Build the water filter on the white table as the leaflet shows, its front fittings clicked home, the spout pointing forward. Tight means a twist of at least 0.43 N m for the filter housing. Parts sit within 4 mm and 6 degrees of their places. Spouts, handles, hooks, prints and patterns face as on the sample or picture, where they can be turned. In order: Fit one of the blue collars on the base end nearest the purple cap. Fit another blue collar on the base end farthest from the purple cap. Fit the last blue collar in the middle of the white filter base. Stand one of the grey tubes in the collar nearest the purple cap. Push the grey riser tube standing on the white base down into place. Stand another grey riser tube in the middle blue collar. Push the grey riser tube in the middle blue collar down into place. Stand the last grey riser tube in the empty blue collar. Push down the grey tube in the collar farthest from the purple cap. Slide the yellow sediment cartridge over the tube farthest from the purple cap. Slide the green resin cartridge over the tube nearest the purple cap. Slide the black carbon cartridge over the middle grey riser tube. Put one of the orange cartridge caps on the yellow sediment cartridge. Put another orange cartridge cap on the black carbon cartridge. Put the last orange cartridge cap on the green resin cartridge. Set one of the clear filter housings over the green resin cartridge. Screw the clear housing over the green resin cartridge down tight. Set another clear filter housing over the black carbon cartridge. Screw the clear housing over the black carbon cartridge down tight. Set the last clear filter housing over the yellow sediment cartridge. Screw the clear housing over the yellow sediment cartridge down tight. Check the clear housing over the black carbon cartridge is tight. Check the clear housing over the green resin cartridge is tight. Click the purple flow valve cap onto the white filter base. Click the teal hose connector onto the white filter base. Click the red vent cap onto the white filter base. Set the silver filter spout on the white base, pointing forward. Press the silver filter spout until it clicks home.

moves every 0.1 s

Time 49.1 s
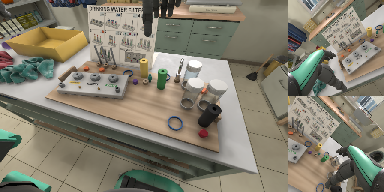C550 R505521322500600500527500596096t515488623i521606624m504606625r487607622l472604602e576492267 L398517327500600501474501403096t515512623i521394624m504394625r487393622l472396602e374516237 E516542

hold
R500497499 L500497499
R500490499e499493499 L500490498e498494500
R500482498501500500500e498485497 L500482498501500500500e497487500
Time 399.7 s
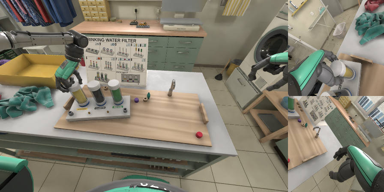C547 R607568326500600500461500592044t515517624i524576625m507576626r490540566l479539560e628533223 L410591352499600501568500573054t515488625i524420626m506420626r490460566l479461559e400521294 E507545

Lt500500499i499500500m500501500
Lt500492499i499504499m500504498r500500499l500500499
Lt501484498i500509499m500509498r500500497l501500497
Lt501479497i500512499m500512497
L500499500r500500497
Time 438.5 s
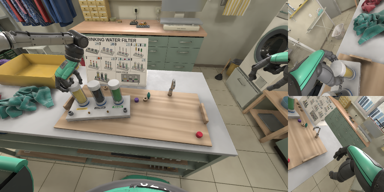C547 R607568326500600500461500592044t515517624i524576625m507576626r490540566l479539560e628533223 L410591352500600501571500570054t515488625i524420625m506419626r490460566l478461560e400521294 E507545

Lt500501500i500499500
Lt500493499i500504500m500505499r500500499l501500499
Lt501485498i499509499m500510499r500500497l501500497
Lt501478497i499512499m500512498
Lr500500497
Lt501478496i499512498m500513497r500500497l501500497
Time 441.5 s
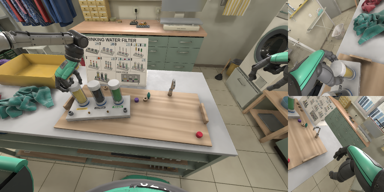C547 R607568326500600500461500592044t515517624i524576625m507576626r490540566l479539560e628533223 L410591352500600501571500570052t515487624i524420625m506419625r490460566l479461559e400521294 E507545

Lt501478496i499511498m500512497
Li499511499r500500497
Lt501478496i499513498m500513497r500500497l501500498
Li499512499l501499498
Lr500500497l500499498
Lr500500497l500500498
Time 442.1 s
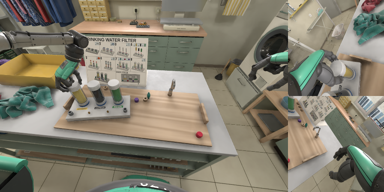C547 R607568326500600500461500592044t515517624i524576625m507576626r490540566l479539560e628533223 L410591352500600501571500570050t515486624i524421625m506420625r491460560l479460554e400521294 E507545

Lt501484498i499509499m500509498r500500498l500500498
Lt500494500i500503500m500503500r500500501l501500500
Lt500501500i500499500m500499500l500500501
Lt500501500i500499500m500499500
Lt500501500i500498500m500498500l500500501
Lt500502500i500498500m500498500
Lt500506500i500494500m500495500r500500501l501500501
Lt500505500i499495500m500495500r500500502l500500502
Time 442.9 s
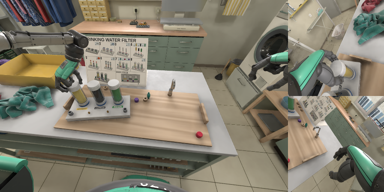C547 R607568326500600500461500592044t515517624i524576625m507576626r490540566l479539560e628533223 L410591352500600501571500570058t515490625i524417626m506416625r491460561l479460555e400521294 E507545

Lt500503500i499497500m500497500l500500503
Lr500500502
Lr499500502
Ll500500502
L500499500t500497500i500502500m500503500r500500502l500501502
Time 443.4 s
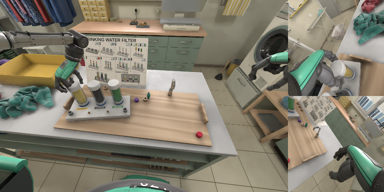C547 R607568326500600500461500592044t515517624i524576625m507576626r490540566l479539560e628533223 L410591352500600501571500570065t515493624i524414626m506413625r490460564l479460558e400521294 E507545

Lt500495500i500504500m500505500
Li500504500m500505500
Lt500496500i500504500m500505500
Lt500496500i500505500m500505500
Lt500496500i500505500m501500500
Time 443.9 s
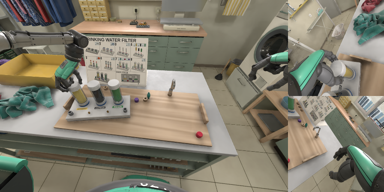C547 R607568326500600500461500592044t515517624i524576625m507576626r490540566l479539560e628533223 L410591352500600501571500570054t515488625i524420626m506418626r491460566l479461560e400521294 E507545

Lt499500500i500500499m500501500
Lt500492499i500503499m500504499r499499499l500500499
Lt501484498i499507499m500509498r500500497l501500497
Lt502478496i499511499m500512497
Lr500500497
Lt501478496i499512499m500513497r500500497l501500497
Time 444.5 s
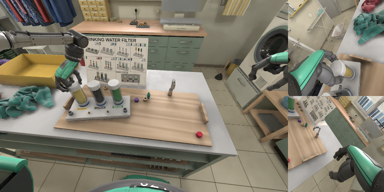C547 R607568326500600500461500592044t515517624i524576625m507576626r490540566l479539560e628533223 L410591352500600501571500570051t515485624i524420625m506420625r490460562l479461557e400521294 E507545

hold
Lr500500497
Lr500500497l500500498
Lt501484497i499509499m500509498r500500498
Lt500494500i500503500m500503500r500500501l501500500
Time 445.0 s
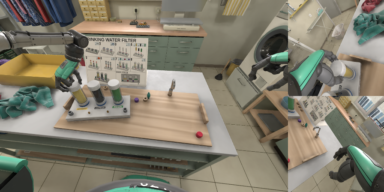C547 R607568326500600500461500592044t515517624i524576625m507576626r490540566l479539560e628533223 L410591352500600501571500570052t515486624i524420625m506419625r491461559l479461554e400521294 E507545

L500500500t500501500i500499500m500499500l500500501
Lt500501500i500498500m500499500
Lt500501500i500498500m500498500l500500501
Lt500502500i500498500m500498500
Lt500506500i500495500m500495500r500500501
Lt500505500m500495500r500500503l500500502
Lm500498500r499499504l500500503
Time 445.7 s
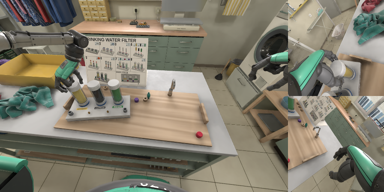C547 R607568326500600500461500592044t515517624i524576625m507576626r490540566l479539560e628533223 L410591352500600501571500570064t515492624i524414625m506413625r491461562l479461556e400521294 E507545

Lt500501500
Lr500500502l500500503
Lr500500502
Lt500497500i500503500m500503500
Lt500495500i500505500m500505500
Lt500495500i500505500m500505500
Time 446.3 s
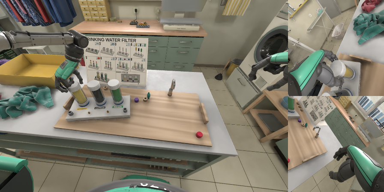C547 R607568326500600500461500592044t515517624i524576625m507576626r490540566l479539560e628533223 L410591352500600501571500570060t515491624i524416625m506416625r490460566l479461559e400521294 E507545

Lt500495500i500505500m500505500
Lt500496500i500505500m500502500
L500499500t500496500i500505500m501500500
Li499502500m500503499
Lt501488499i499505500m500507499r500500498l500499498
Lt501480497i499509499m500511498r500500497l501500497
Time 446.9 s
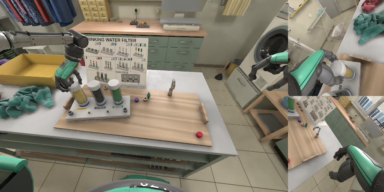C547 R607568326500600500461500592044t515517624i524576625m507576626r490540566l479539560e628533223 L410591352500600501571500570052t515486624i524420626m506419625r490460565l478461558e400521294 E507545

Lt501478496i499511498l501499497
Lt501478496i499512498m500513497r500500497l501499498
Lr500500497l501500498
Ll500500498
Lr500500497l500500498
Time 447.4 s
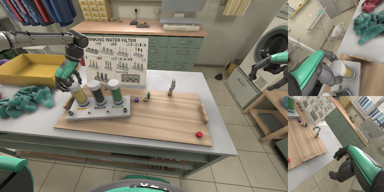C547 R607568326500600500461500592044t515517624i524576625m507576626r490540566l479539560e628533223 L410591352500600501571500570050t515486624i524421625m506420625r490460560l479460554e400521294 E507545

hold
Lt501483497i499509499m500509498l500500499
Lt500494500i500503500m500503500r500500501
Lt500501500i500499500m500499500l500500501
Lt500501500i500499500m500499500
L500500500t500502500i500498500m500498500
Lt500502500i500498500m500498500
Lt500505500i500494500m500495500r500500501l501500501
Li499495500r500500502l501501502
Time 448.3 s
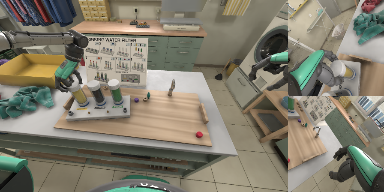C547 R607568326500600500461500592044t515517624i524576625m507576626r490540566l479539560e628533223 L410591352500600501571500570058t515490624i525417625m506416626r490460560l479460555e400521294 E507545

Li499497500m500498500r500499503l500501504
Lr500499503
Lr500500502l500500502
Lr500500502l500500502
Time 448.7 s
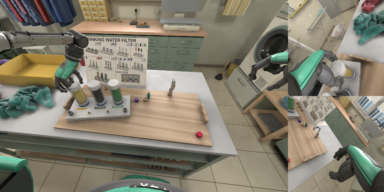C547 R607568326500600500461500592044t515517624i524576625m507576626r490540566l479539560e628533223 L410591352500600501571500570064t515493624i524414625m506414626r490460565l478461559e400521294 E507545

Lt500497500i500503500m500503500r500501502
L500499499t500495500i500505500m500505500
Lm500505500
Lt500496500i500505500m500505500
Lt500496500i500505500m500505500
Lt500501500i500505500m500501500
Lt500496500i500502500m500502499
Lt501487498i499505499m500506498r500499498l501500498
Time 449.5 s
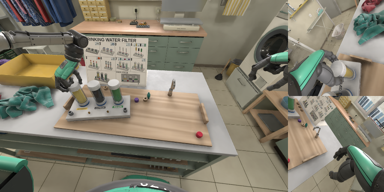C547 R607568326500600500461500592044t515517624i524576625m507576626r490540566l479539560e628533223 L410591351500600501571500570053t515488625i524420626m506420625r490460566l478461560e400521294 E507545

Lt501478497i499508499m500510498r500500497
Lt501478497i499510499m500510498l501499497
Lt501478496i499512498m500512497r500500497l501500497
Lm500513497r500500497
Ll500500498
Lt501478496r499500497l500500498
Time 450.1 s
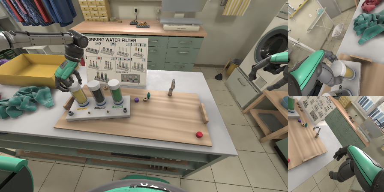C547 R607568326500600500461500592044t515517624i524576625m507576626r490540566l479539560e628533223 L410591351500600501571500570050t515486624i524421625m506421625r491460560l479461555e400521294 E507545

hold
Lt501483498i499508499m500509498r500500498
Lt500494500i500503500m500503500r500500501
L500500500t500501500i500499500m500499500l500500501
Lt500501500i500499500m500499500r500500502
Lt500502500i500498500m500498500
Lt500502500i500498500m500498500
Lt500505500i500494500m500494500r500500501l501500501
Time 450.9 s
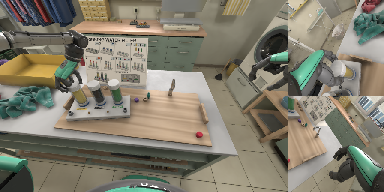C547 R607568326500600500461500592044t515517624i524576625m507576626r490540566l479539560e628533223 L410591351500600501571500570057t515490624i524418625m506418625r490460561l479461555e400521294 E507545

Lt500504500i500495500m500495500r500500502l500500502
Lm500497500r500499504l500500503
hold
Lr500500502
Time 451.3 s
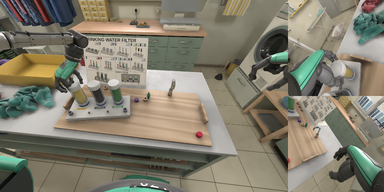C547 R607568326500600500461500592044t515517624i524576625m507576626r490540566l479539560e628533223 L410591351500600501571500570064t515493624i524414625m506414625r491460565l478461558e400521294 E507545

Lr500500502l500500502
L500499500t500497500i500503500m500503500
Lt500495500i500505500m500505500
Li500505500m500505500
Lt500496500i500505500m500505500
Lt500496500i500505500m500505500
Lt500496500i500505500m500501500
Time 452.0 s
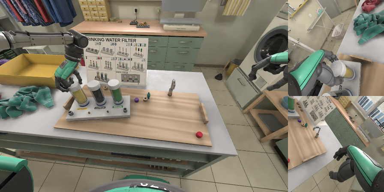C547 R607568326500600500461500592044t515517624i524576625m507576626r490540566l479539560e628533223 L410591351500600501571500570053t515488625i524421625m506419626r490460566l478461560e400521294 E507545

Li499502500m500502499
Lt501488499i499505500m500506499r500500497l501500498
Lt501479497i499509499m500510498
Lt501478497i499510499m500511498l501500497
Lt501477496i499512498m500512497r500500497l501500497
Li499513498m500513497
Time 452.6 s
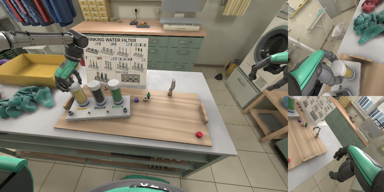C547 R607568326500600500461500592044t515517624i524576625m507576626r490540566l479539560e628533223 L410591352500600501571500570051t515486625i524421625m506420625r491460563l479461557e400521294 E507545

Lr500500497l500500498
Lm500512497r499500497l500500498
hold
Lt501483497i499509499m500509498r500500498
Lt500494500i499503500m500503500r500500501
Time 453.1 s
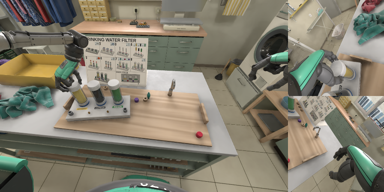C547 R607568326500600500461500592044t515517624i524576625m507576626r490540566l479539560e628533223 L410591351500600501571500570052t515487625i524421626m506420626r490460559l479461554e400521294 E507545

L500500500t500501500i500499500m500499500l500500501
Lt500501500i500499500m500499500
Lt500501500i500498500m500498500r500500501
Lt500502500i500498500m500498500
Lt500505500i500494500m500494500r500500501l501500501
Lm500495500r500500502l500500502
Lt500503500i499496500m500497500r500499504
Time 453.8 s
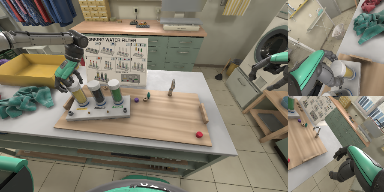C547 R607568326500600500461500592044t515517624i524576625m507576626r490540566l479539560e628533223 L410591352500600501571500570064t515492625i525414626m506414626r490460562l479461556e400521294 E507545

Li499499500l500500502
Lr500500502l500500502
Lr500500502
Lt500497500i500502500m500503500l500500502
Lt500495500i500504500m500505500
Li500504500m500505500
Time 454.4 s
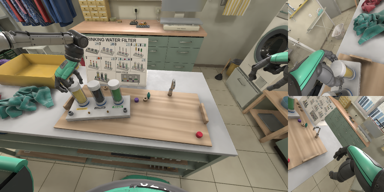C547 R607568326500600500461500592044t515517624i524576625m507576626r490540566l479539560e628533223 L410591352500600501571500570060t515491625i524415626m506416626r490460566l478461559e400521294 E507545

Lt500496500i500505500m500505500
Lt500496500i500505500m500505500
Lt500496500i500505500m500501500
Lt500500499i500501500
Lt500492499i500503499m500505498r500500499l501500499
Lt501484498i499507499m500509498r500500497l501500497
Lt501478497i499510499m500511497
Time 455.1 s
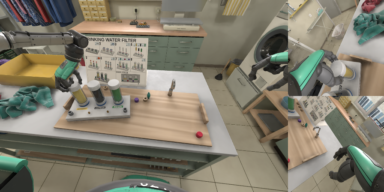C547 R607568326500600500461500592044t515517624i524576625m507576626r490540566l479539560e628533223 L410591351500600501571500570052t515487624i524420625m506420625r490460565l479461558e400521294 E507545

Li499510499r500500497
L500499500t501478497i499512499m500512498r500500497l500500498
Ll501500498
Lr500500497l501499498
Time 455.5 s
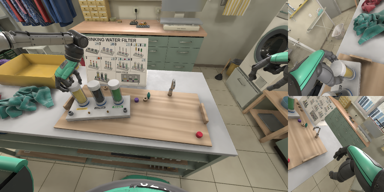C547 R607568326500600500461500592044t515517624i524576625m507576626r490540566l479539560e628533223 L410591352500600501571500570050t515486624i524421626m506421625r491460561l479461555e400521294 E507545

Lm500512497r500500497l500499498
Lt501483498i499508499m500509498r500500498
Lt500494500i500503500m500503500r500500501l500501500
Lt500501500i500499500m500499500l500501501
Lt500501500i500499500m500499500
Lt500502500i500498500m500498500
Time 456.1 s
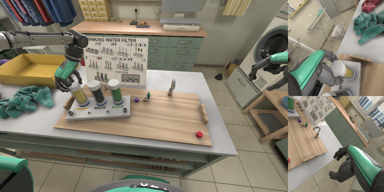C547 R607568326500600500461500592044t515517624i524576625m507576626r490540566l479539560e628533223 L410591352500600501571500570055t515489625i524419626m506418626r491460561l479461554e400521294 E507545

Lt500502500i500498500m500498500
L500500500t500505500i500494500m500494500r500500501l501500501
Lr500500502l500500502
Lt500503500m501497500
Lr499500502l500500502
Li499500500r499500502l500500502
hold
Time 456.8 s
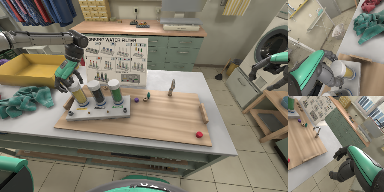C547 R607568326500600500461500592044t515517624i524576625m507576626r490540566l479539560e628533223 L410591352500600501571500570065t515493625i524413626m507414626r490460564l479461558e400521294 E507545

Lt500498500i500502500m500503500r500500503l500500502
Lt500496500i500504500m500505500
Lm500505500
Lt500496500i500504500m500506500
Lt500496500i500505500m500506500
Lm500501500
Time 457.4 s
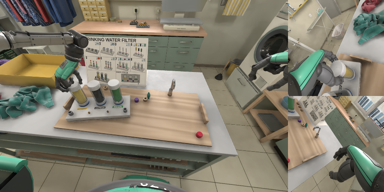C547 R607568326500600500461500592044t515517624i524576625m507576626r490540566l479539560e628533223 L410591352500600501571500570054t515488625i524420626m506420626r490460566l478461559e400521294 E507545

Lt500501500i500505500m500500499
Lt500496500i500502500m500504499
Lt501488499i499505499m500509498r500499498l501500499
Lt501479497i499510498m500512497r500500497l501500497
Lt501478496i499511498m500512497
Lt501478496i499512498m499513497r500500497
Lr500500497l501500498
Ll501499498
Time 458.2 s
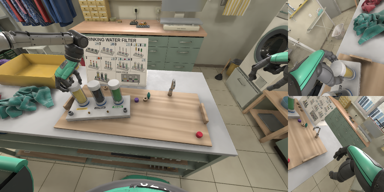C547 R607568326500600500461500592044t515517624i524576625m507576626r490540566l479539560e628533223 L410591352500600501571500570050t515486624i524421625m506421625r490460562l479461555e400521294 E507545

Lm500513497r500500497l500499498
Lt501484498i499509499m500510498
Lt500494500i500503500m500503500r500500501l500501500
Lt500501500i500499500m500499500l500501501
Lt500501500i500499500m500499500
Lt500502500i500498500m500498500
Lt500502500i500498500m500498500
Lt500505500i500494500m500495500r500500501l501500501
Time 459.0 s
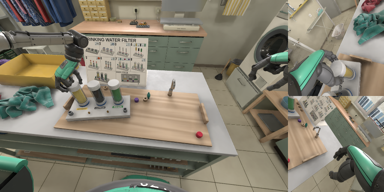C547 R607568326500600500461500592044t515517624i524576625m507576626r490540566l479539560e628533223 L410591352500600501571500570057t515489625i524418625m506418626r490460561l479461555e400521294 E507545

Lt500504500i500495500r500500502l500500502
hold
Lr500500502l500500502
Lr500500502
Lm501500500l500500502
Lt500498500i500503500m501503500r500500502l500500502
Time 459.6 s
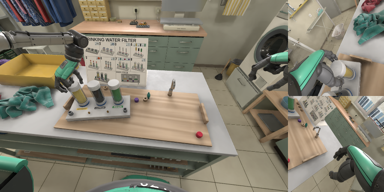C547 R607568326500600500461500592044t515517624i524576625m507576626r490540566l479539560e628533223 L410591352500600501571500570064t515493625i524414625m506414626r490460565l478461558e400521294 E507545

Lt500496500i500505500m500505500
Lt500496500m500505500
Lt500496500i500505500m500505500
Lt500496500i500505500m500505500
Lt500496500i500505500m500501500
Lt500499500i500501500m500501500
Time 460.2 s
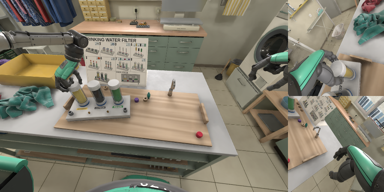C547 R607568326500600500461500592044t515517624i524576625m507576626r490540566l479539560e628533223 L410591352500600501571500570054t515488625i524420626m506419626r490460566l478461560e400521294 E507545

Lt500491499i499504499m500505498r500500499l501500499
Lt501483498i499508499m500509498r500500497l501500497
Lt501478497i499511499m500512497
Lr500500497
Lt501478496i499512498m500513497r500500497l501500498
Ll501500498
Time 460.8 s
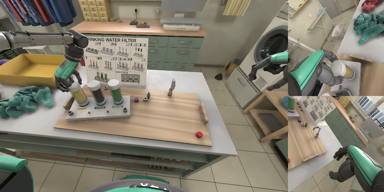C547 R607568326500600500461500592044t515517624i524576625m507576626r490540566l479539560e628533223 L410591352500600501571500570050t515486624i524422625m506421625r491460561l479461555e400521294 E507545

Lr500500497l500500498
Lr500500497l500500498
Lt501483498i499509499m500509498r500500498
Lt500494500i499503500m500503500r500500501l501500500
Lt500501500i500499500m500499500l500500501
Lt500501500i500499500m500499500
Lt500502500i500498500m500498500l500500501
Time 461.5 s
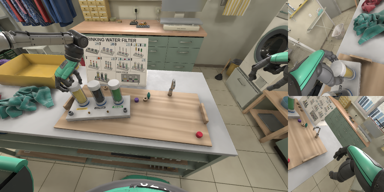C547 R607568326500600500461500592044t515517624i524576625m507576626r490540566l479539560e628533223 L410591352500600501571499570055t515488625i525419625m506418626r491460561l479461555e400521294 E507545

Lt500502500i500498500m500498500
Lt500505500i500494500m500495500r500500501l501500501
Lr500500502l500500502
Lt500503500i499496500l500500503
Li499499500r499500502
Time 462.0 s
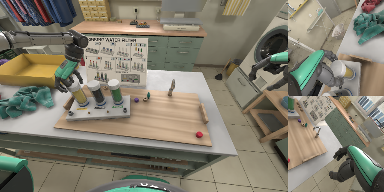C547 R607568326500600500461500592044t515517624i524576625m507576626r490540566l479539560e628533223 L410591352500600501571500570064t515493625i524414625m506414626r491460562l479461557e400521294 E507545

Lr499500502
Ll500500502
Lt500498500i500503500m500503500r500499503
Lt500496500i500505500m500505500r500499502
Lt500496500i500505500m500505500
